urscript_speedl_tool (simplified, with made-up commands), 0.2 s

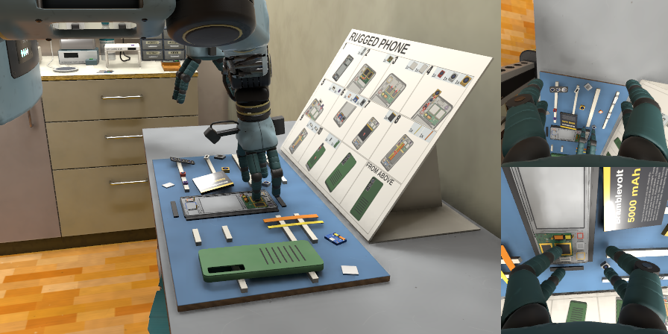R 25 347 813, 11 99 10, -26 -7 96, 60, tips 19 -39 131, 19 38 131, -19 38 131, -19 -38 131. L -95 234 1053, 0 100 0, 91 0 41, 112, tips 19 66 131, 19 -66 131, -19 -66 131, -19 66 131. Base. Camera 384, 1 36 93, 100 -2 0

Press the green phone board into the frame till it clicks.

right: speedl(in_tool([0.002, -0.001, 0.022, 0.00, 0.00, 0.00]), a=5)
right: rq_move(117)
right: set_thumb([0.000, 0.000, 0.000])
right: set_index([0.000, 0.000, 0.000])
right: set_middle([0.000, 0.000, 0.000])
right: set_ring([0.000, 0.000, 0.000])
left: speedl(in_tool([0.000, -0.002, -0.001, 0.00, 0.00, 0.00]), a=5)
left: rq_move(0)
left: set_thumb([0.000, 0.000, 0.000])
left: set_index([0.000, 0.000, 0.000])
left: set_middle([0.000, 0.000, 0.000])
left: set_ring([0.000, 0.000, 0.000])
set_base([0.000, 0.000, 0.00])
